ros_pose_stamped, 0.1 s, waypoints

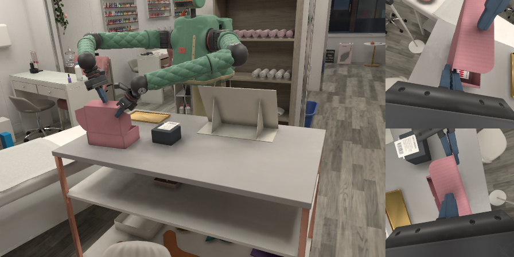R 931 -19 245, -7 33 -94, 100 8 -5, 0. L 950 81 187, 15 -65 -74, -97 -23 1, 3. Base. Camera 2006 1185 671, -79 -50 -36, -52 85 -4
right_pose: {position: {x: 0.9312, y: -0.0188, z: 0.2446}, orientation: {x: -0.670, y: -0.723, z: -0.096, w: 0.140}}
right_gripper: {position: 0.0000}
left_pose: {position: {x: 0.9501, y: 0.0810, z: 0.1866}, orientation: {x: 0.732, y: -0.579, z: 0.279, w: 0.226}}
left_gripper: {position: 0.0026}
base: {forward: 0.0000, left: 0.0000, turn_left: 0.000}

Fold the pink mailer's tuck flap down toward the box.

right_pose: {position: {x: 0.9328, y: -0.0203, z: 0.2136}, orientation: {x: -0.653, y: -0.730, z: -0.112, w: 0.167}}
left_pose: {position: {x: 0.9520, y: 0.0832, z: 0.1862}, orientation: {x: 0.739, y: -0.573, z: 0.275, w: 0.223}}
left_gripper: {position: 0.0002}
base: {forward: -0.0001, left: -0.0002, turn_left: -0.001}
